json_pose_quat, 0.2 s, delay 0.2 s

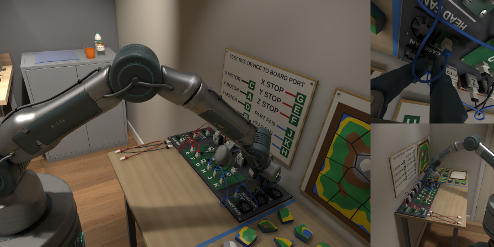R 784 133 41, 39 34 -85, -61 79 4, 9. Base. Camera 431 -500 628, 9 87 -49, 100 -8 5
{"arm": {"position": [0.784, 0.133, 0.041], "rotation": [0.249, -0.303, 0.914, 0.106], "gripper": 0.009}, "base": [0.000, 0.000, 0.000]}

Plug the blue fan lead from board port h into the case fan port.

{"arm": {"position": [0.785, 0.133, 0.023], "rotation": [0.235, -0.305, 0.917, 0.101], "gripper": 0.000}}
